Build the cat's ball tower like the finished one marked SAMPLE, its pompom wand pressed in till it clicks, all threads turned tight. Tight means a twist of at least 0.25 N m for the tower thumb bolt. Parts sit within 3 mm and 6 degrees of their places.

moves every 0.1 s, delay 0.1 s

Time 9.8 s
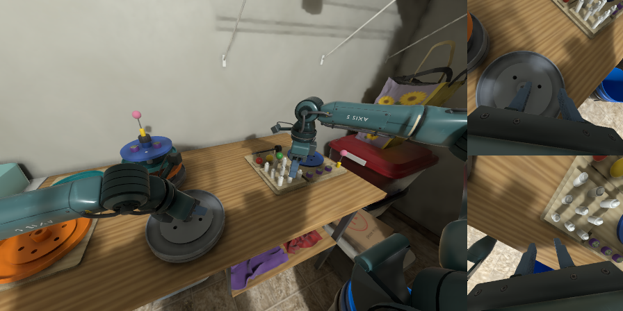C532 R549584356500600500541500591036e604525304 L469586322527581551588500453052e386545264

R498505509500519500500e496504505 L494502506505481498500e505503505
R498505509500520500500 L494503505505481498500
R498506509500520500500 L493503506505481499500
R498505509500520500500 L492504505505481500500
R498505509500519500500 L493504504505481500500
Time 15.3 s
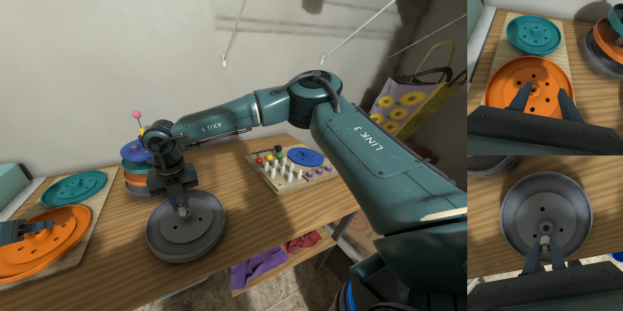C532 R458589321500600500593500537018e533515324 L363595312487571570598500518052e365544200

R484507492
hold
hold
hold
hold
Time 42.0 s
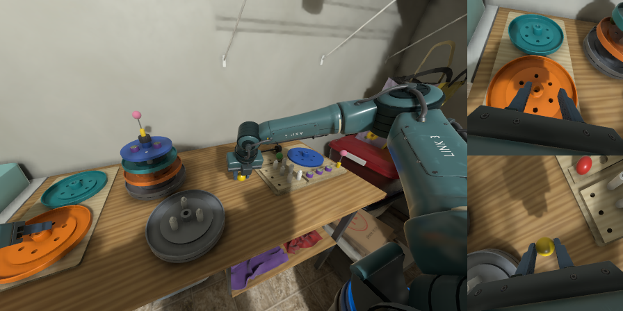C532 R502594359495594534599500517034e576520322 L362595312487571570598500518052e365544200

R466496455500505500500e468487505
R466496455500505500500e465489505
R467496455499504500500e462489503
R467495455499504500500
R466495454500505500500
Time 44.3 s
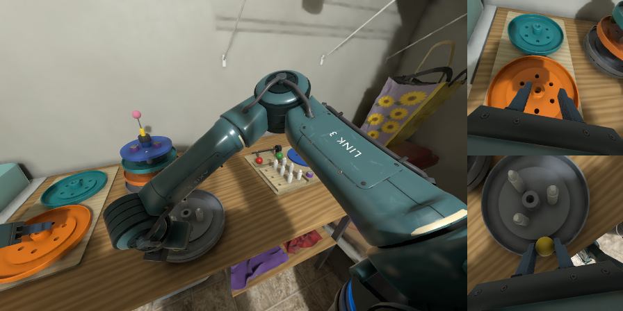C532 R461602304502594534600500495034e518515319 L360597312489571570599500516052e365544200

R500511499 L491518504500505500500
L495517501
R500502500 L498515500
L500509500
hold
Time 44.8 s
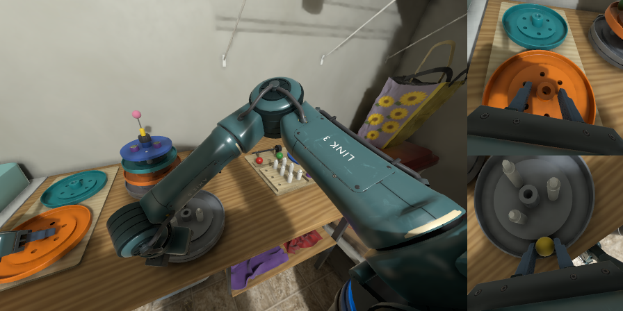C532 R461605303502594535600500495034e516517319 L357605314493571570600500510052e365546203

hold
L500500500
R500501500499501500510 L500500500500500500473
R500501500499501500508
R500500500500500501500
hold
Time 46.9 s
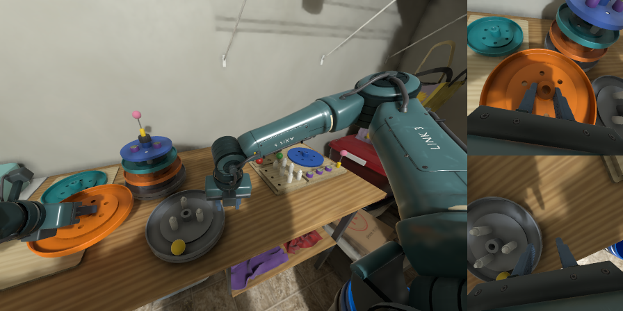C532 R496594329498598520599500511042e565515324 L398586319492571570599500510032e364543214

R545499533496494499500e546511485 L555495508e508499546
R546498533496494499500e541512484 L556495508e511499550
R546498533496494499500e535512484 L557496508e516500553
R546499533496494499500e529511485 L556496507500500500500e521500554
R546498534496494498500 L556496507e526500552
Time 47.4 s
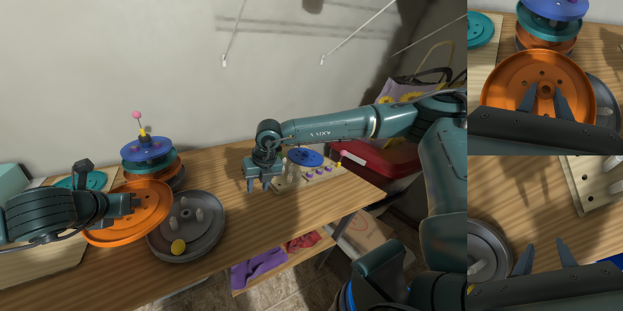C532 R519593346497599512598500522042e589521315 L427584324493571570599500511032e370543238

R545498533496494498500 L555495508e532501551
R545498532496494498500 L555497508500500500500e536501549
R545498532496494499500 L551500507e537499543
R544500532496494499500 L537507505
R542501530496495498500 L523512503
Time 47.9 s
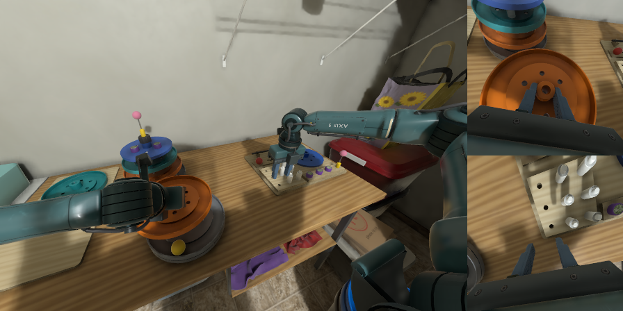C532 R541593361498600505595500531042e598525310 L453583328492571570599500511032e386544264

R532504524497496498500 L510509501
R521508516499497499500
R510507507
L500500500500499500500
R500500500
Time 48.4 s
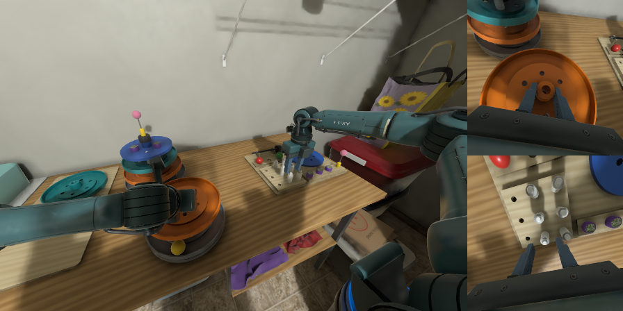C532 R556595372499600500593500537042e598528310 L459586328492571570599500511032e391545269

hold
hold
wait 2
R500508500499500500494 L500505499
R499516500 L500510499
R499520499 L500511500
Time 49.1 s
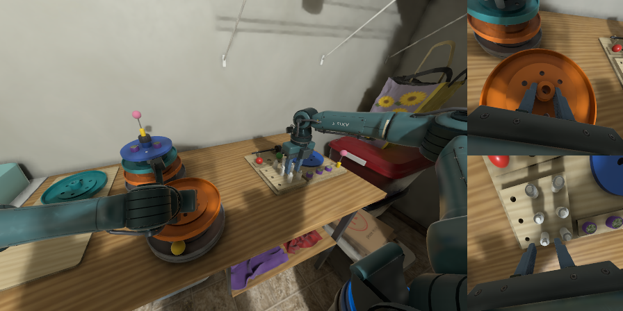C532 R556597372500600500593500537036e598528311 L459587328492571570599500512032e392546269

R500516500 L500508500
R500509500 L500507500
R500503500 L500506500
L500504500
hold
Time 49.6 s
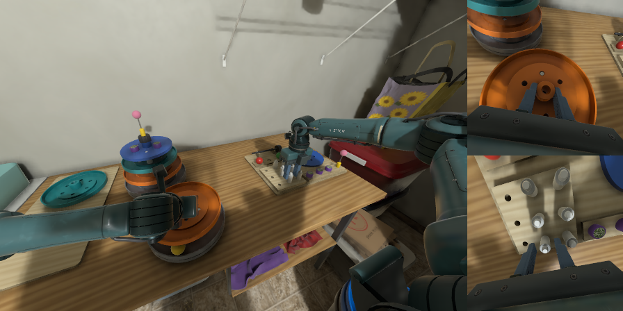C532 R555603372500600500593500537036e597530311 L459591328492571570599500512032e392549269

hold
hold
R500500500500500500478 L500501500499500500520
hold
hold
L500500500500500500500
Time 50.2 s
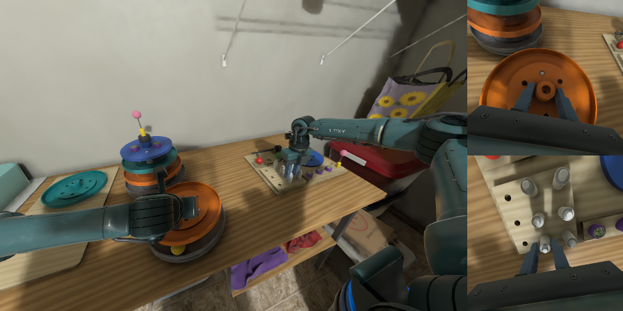C532 R555603372500600500593500537021e597530311 L459592328492571570599500512046e392549269

hold
hold
R499495500500500500495 L500494500
R496485498 L500485500
R484479493 L494475502
R468480487e491486504 L484470505500499500500
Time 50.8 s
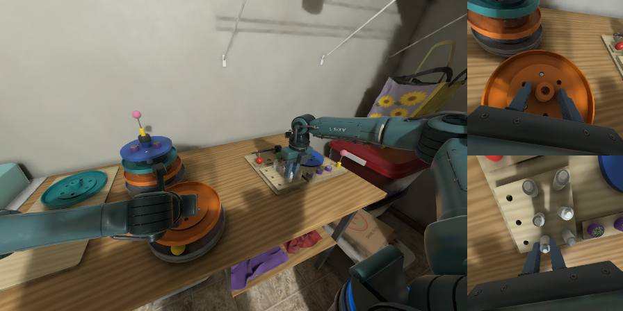C532 R555600371500600500593500537018e597529311 L459589328492571570599500512052e392547269

R455484482e486487508 L470475509500498500500
R450486480e482487510 L458488513500498500500
R449489479 L450500515
R449489479500500500500 L448505516500498500500e475500470
R450489479 L448507515e479499472
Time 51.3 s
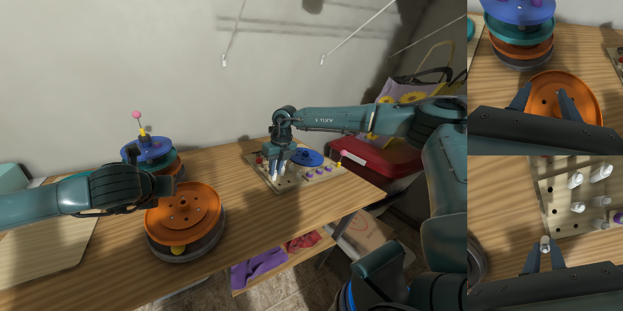C532 R533592363500600500593500537018e590523315 L442580333490571570599500514052e382543259

R449489479e470487512 L448506516501498500500
R449489480 L448506516
R449488480 L448506516500499500500
R450490479 L449508515500499500500
R449489479 L448506515500498500500
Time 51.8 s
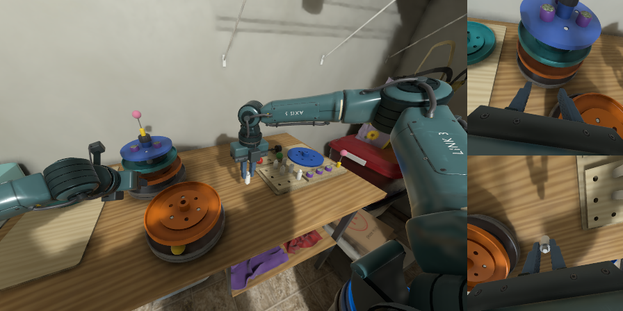C532 R507586352500600500593500537018e574517321 L415583341488571569599500517052e373543246

R450489480 L449506515
R450490480 L449506515501498500500
R450490480e456490501 L449506515
R450489479 L448506515500498501500
R450488480 L448505516500498501500
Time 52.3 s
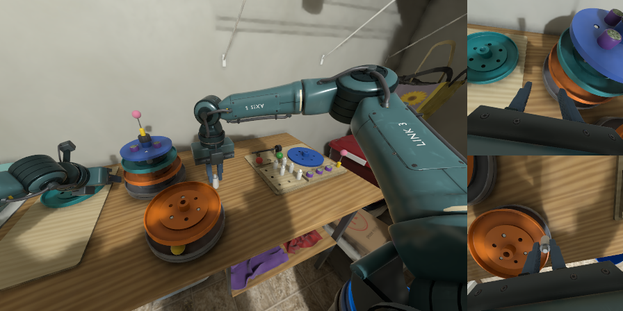C532 R480580341500600500593500537018e552512324 L388587349487571569598500519052e371545241

R450489480 L449506516
R451494480 L448506516501498500500
R454502481 L448506515
R464511486 L449507515500498501500
R480518493 L450507515
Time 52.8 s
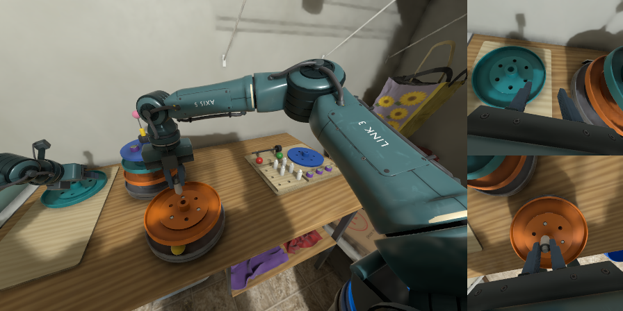C532 R454577331500600500593500537018e528511321 L361590357485571569598500522052e373547245

R492517497 L458509513
L471511509500499500500
R500502500 L484510505
hold
hold
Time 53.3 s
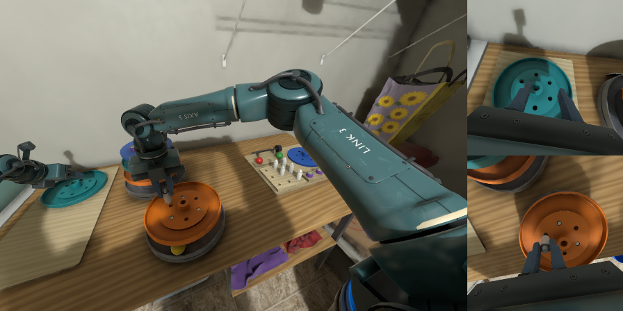C532 R449583329500600500593500537018e523514320 L343594362484571568597499523052e380551256

hold
L500500500
hold
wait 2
R500506500
R500511501
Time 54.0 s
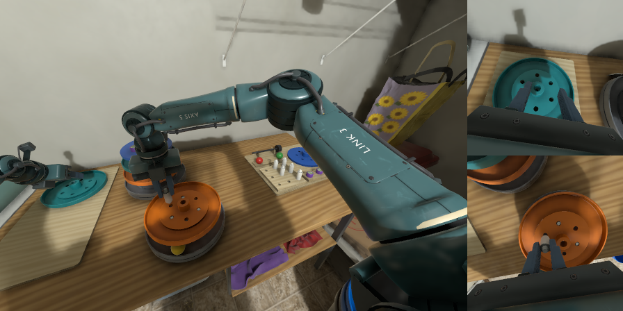C532 R449583329500600501593500537018e523515321 L342595363484571568597500524052e380551256

R500512501
R500509500
R500508500
R500507500
R500504500
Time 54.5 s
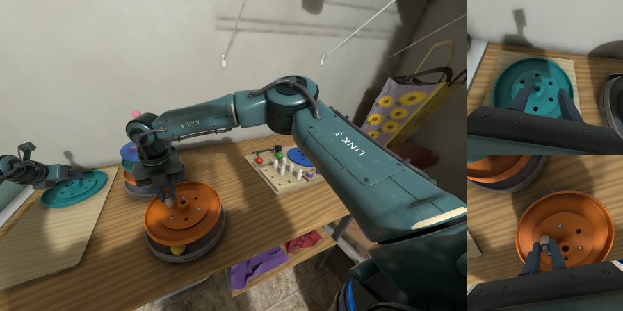C532 R449588329500600500593500537018e523517321 L342595363484571568597500524052e380551256

hold
hold
R500501500500500500517
hold
hold
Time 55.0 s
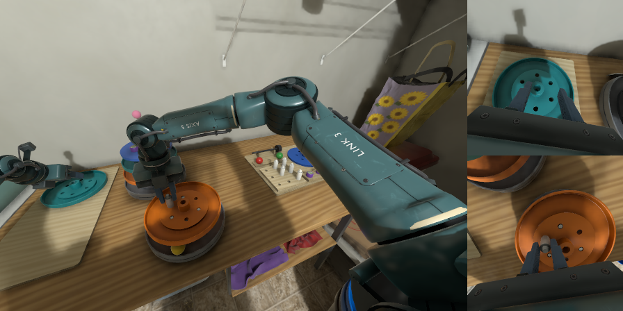C532 R449589329500600501593500537026e522517321 L342595363484571568597500524052e380551256

hold
R500494500
R500484500
R506474504
R518470509
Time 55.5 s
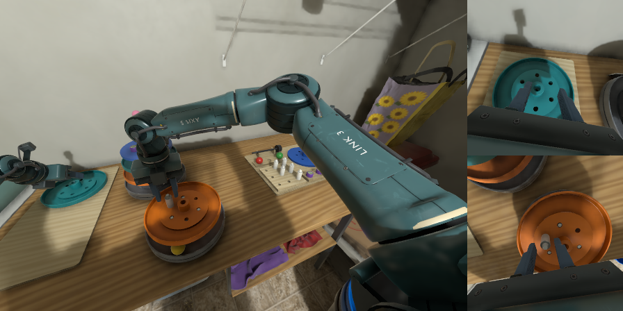C532 R449584329500600501593500537035e523516321 L342595363484571568597500524052e380551256

R530477516e530485503
R542491522e539491506
R547503525
R549508527
R550508527
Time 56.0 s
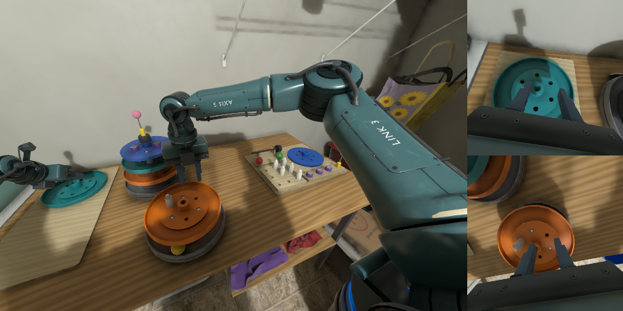C532 R468578339499600500593500537035e539511323 L342595363484571568597500523052e380551256

R550509527
R550509526
R549508527
R549508527e536506496
R549508527e534506494
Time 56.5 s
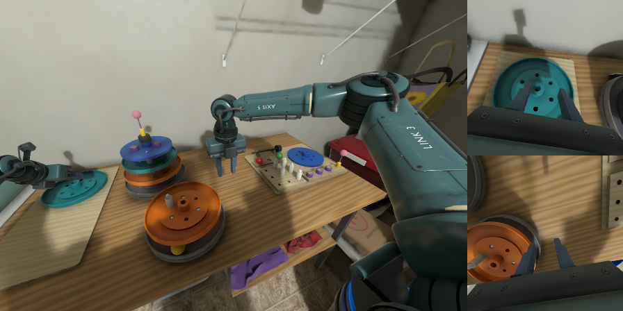C532 R494583353499600500593500537035e561515324 L342595363484571568597500523052e380551256

R549508526e532507493
R549508526
R549508527
R549508527
R549508526
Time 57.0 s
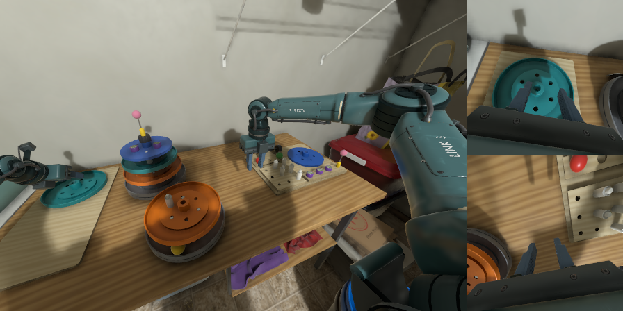C532 R520587367500600500593500537035e577520321 L342595363484571568597500523052e380551256

R549509526
R548509526
R547509526
R541511522e506506498
R529513516
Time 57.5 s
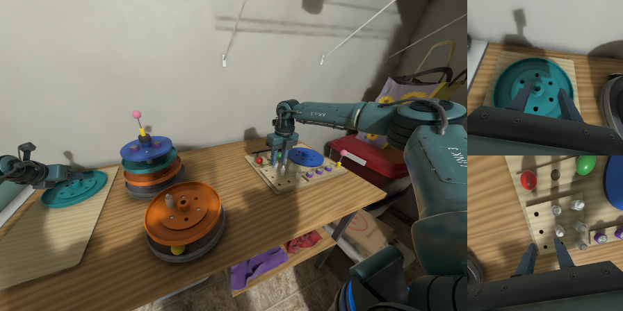C532 R545591380500600500593500537035e586526318 L342595363484571568597500523052e380551256

R515511509
R506506503
hold
hold
hold
hold
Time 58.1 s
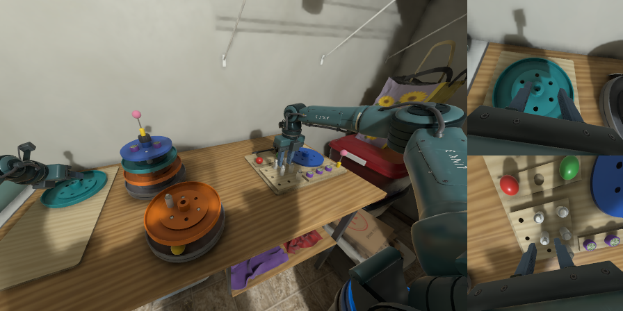C532 R551595383500600500593500537035e587527318 L342595363484571568597500524052e380551256

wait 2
R499508500
R499516500
R500519500
R500516500
R500509500
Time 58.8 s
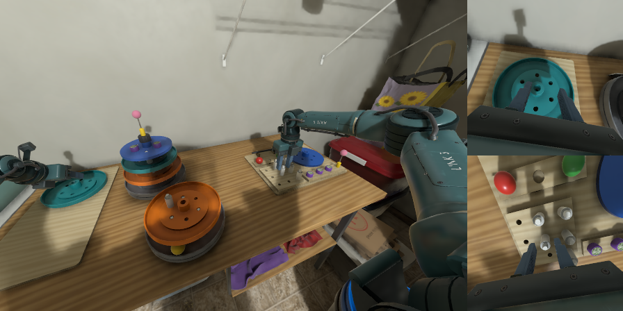C532 R551601383500600500593500537035e586529319 L342595363484571568597500524052e380551256

hold
R500500500
hold
R500500500500500500478
hold
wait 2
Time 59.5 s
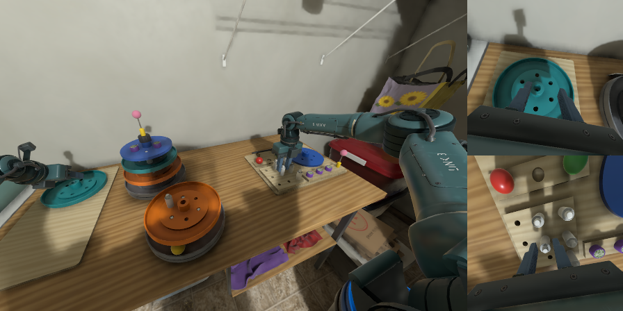C532 R551602383500600500593500537026e586530319 L342595363484571568597500524052e380551256

hold
hold
R500498499
R497490498
R492481494
R478479483
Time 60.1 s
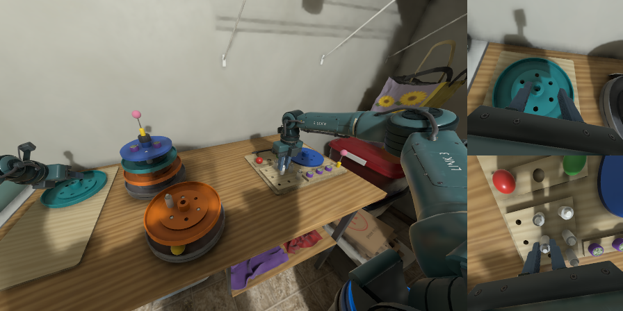C532 R550600383500600500593499537018e586530319 L342595363484571568597500524052e380551256

R466482473
R458487468
R455489466e493487501
R455490466e489486503
R455489465
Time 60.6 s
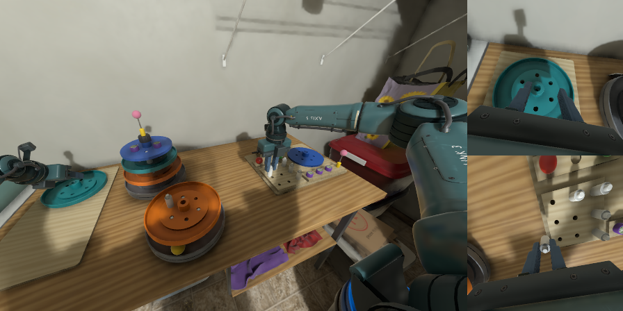C532 R531592368500600501593500537018e586524318 L342595363484571568597500524052e380551256

R456490466
R456490466
R456490466
R456489466e473486506
R456490467
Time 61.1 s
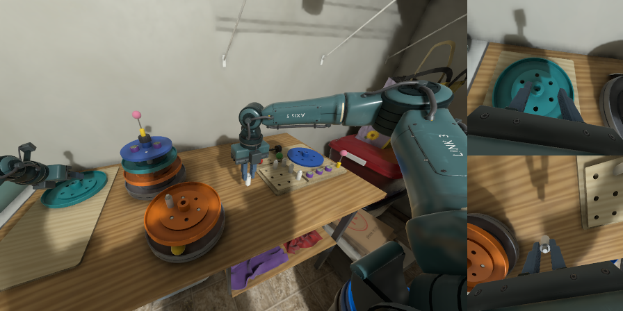C532 R508587350500600500593500537018e577519321 L342596363484571568597500524052e380551256

R456490467
R455490466
R456490466
R456490466
R456490467e458487498
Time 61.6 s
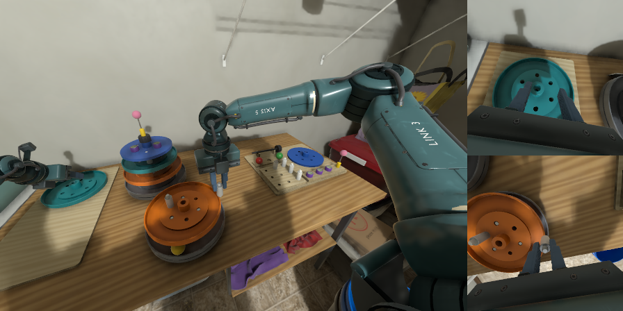C532 R484581333500600500593500537018e560512323 L342595363484571568597500524052e380551256

R456492467
R459497469
R471506478
R483514487
R493511495
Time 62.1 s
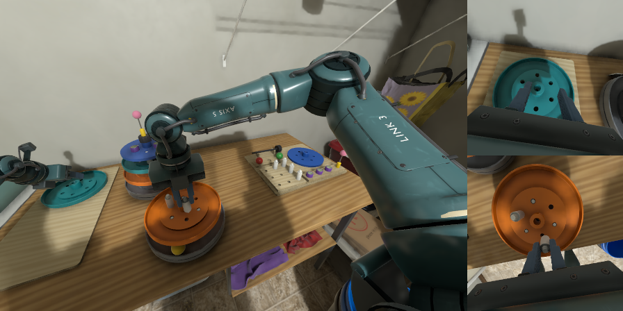C532 R465581318500600500593500537018e539508322 L342595363484571568597500524052e380551256

hold
hold
hold
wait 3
R500506500
R500512500
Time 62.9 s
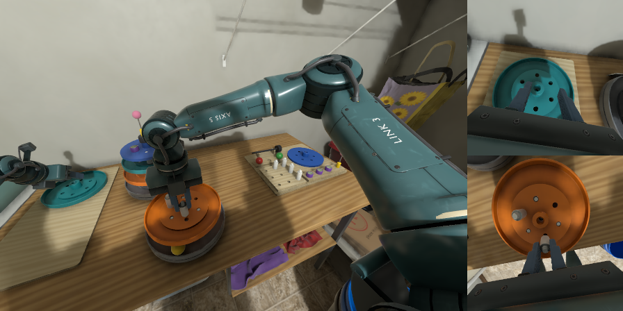C532 R464583317500600500593500537018e537509322 L342595363484571568597500524052e380551256

R500513499
R500510500
R500508500
R500507500
hold
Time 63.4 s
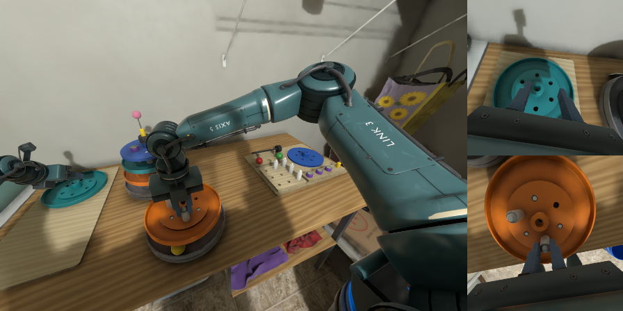C532 R464588317500600500593500537018e536512323 L342595363484571568597500524052e380551256

hold
hold
R500501500499500499517
hold
R500501500500500500500
hold
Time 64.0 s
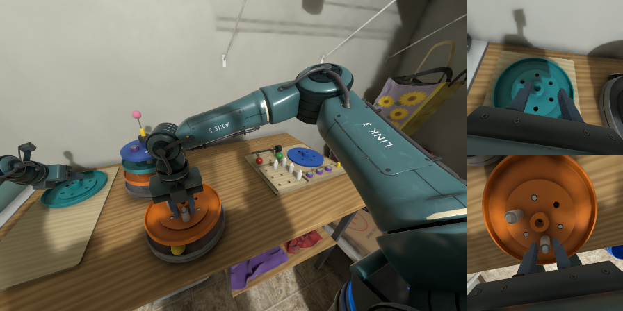C532 R464589317500600499593500537034e536512323 L342595363484571568597500524052e380551256

hold
hold
R500494500
R500485500
R505476504
R514470512
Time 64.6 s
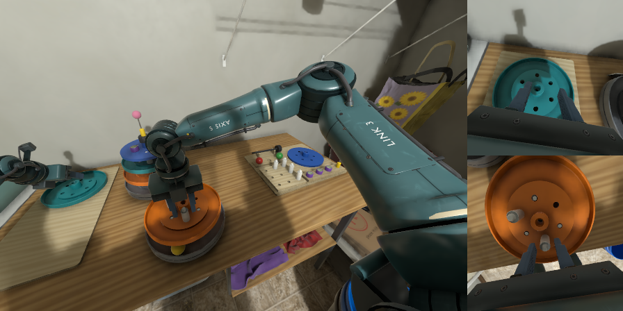C532 R464586317500600500593500537035e536511323 L342595363484571568597500524052e380551256

R524476523
R533490532
R539503537e537505502
R540508538
R539508537
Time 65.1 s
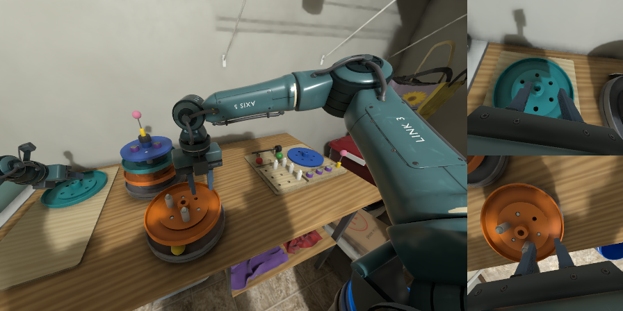C532 R477578330500600500593500537035e551509323 L342595363484571568597500523052e380551256

R540508538
R540508538
R540508538
R540509538
R540509538e521509497
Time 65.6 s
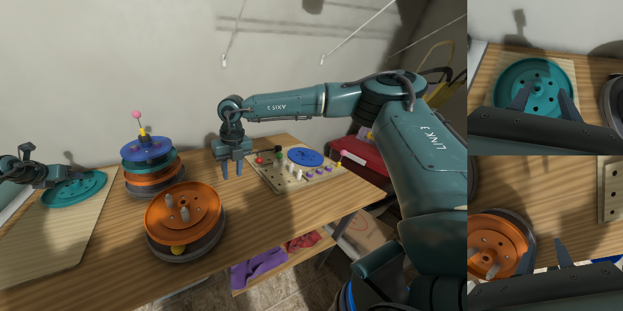C532 R498582349500600500593500537035e568515323 L342595363484571568597500523052e380551256

R540508539e517508497
R540508539e514508497
R539508537
R540508538
R539508538
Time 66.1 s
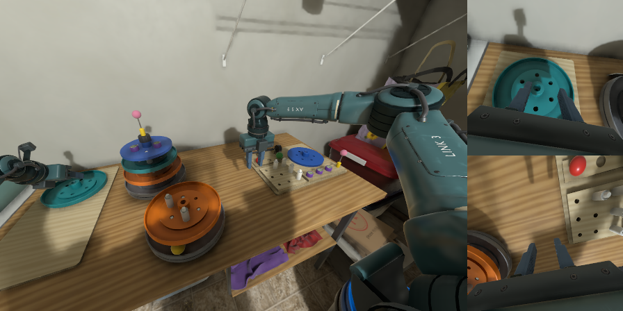C532 R519586369500600499593500537035e576520322 L342595363484571568597500524052e380551256

R539508538
R539509538501500500500
R539509537
R532511531
R522513521
